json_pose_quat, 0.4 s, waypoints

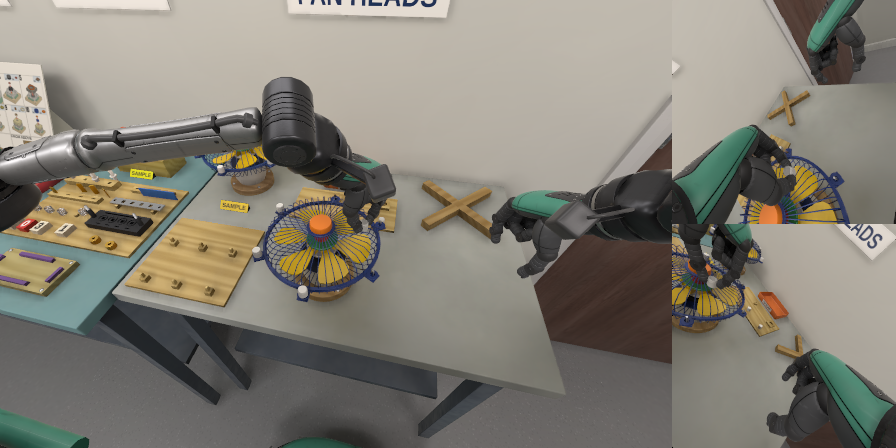R 427 -174 173, -1 0 -100, 91 42 -1, 32, tips 15 14 124, 15 79 125, 6 44 74, -10 40 66, -21 39 60. L 426 51 193, 0 0 -100, -83 56 0, 3, tips 16 -33 124, 17 -57 125, 6 -45 63, -10 -43 56, -22 -42 50. Base. Head 13 42. Camera 110 19 511, 68 17 -72, 22 -97 -1
{"right": {"position": [0.427, -0.174, 0.173], "rotation": [0.003, -0.538, -0.843, 0.002], "gripper": 0.032, "thumb": [0.015, 0.014, 0.124], "index": [0.015, 0.079, 0.125], "middle": [0.006, 0.044, 0.074], "ring": [-0.010, 0.040, 0.066], "little": [-0.021, 0.039, 0.060]}, "left": {"position": [0.426, 0.051, 0.193], "rotation": [0.002, -0.471, 0.882, -0.001], "gripper": 0.003, "thumb": [0.016, -0.033, 0.124], "index": [0.017, -0.057, 0.125], "middle": [0.006, -0.045, 0.063], "ring": [-0.010, -0.043, 0.056], "little": [-0.022, -0.042, 0.050]}, "base": [0.000, 0.000, 0.000], "head": [0.226, 0.734]}

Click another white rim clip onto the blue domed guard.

{"right": {"position": [0.428, -0.174, 0.173], "rotation": [0.002, -0.538, -0.843, 0.001], "gripper": 0.033, "thumb": [0.015, 0.014, 0.125], "index": [0.015, 0.080, 0.125], "middle": [0.006, 0.044, 0.072]}, "left": {"position": [0.379, 0.027, 0.157], "rotation": [-0.002, -0.427, 0.904, 0.001], "gripper": 0.000, "thumb": [0.018, -0.049, 0.119], "index": [0.019, -0.042, 0.119], "ring": [-0.010, -0.044, 0.055], "little": [-0.021, -0.042, 0.050]}}
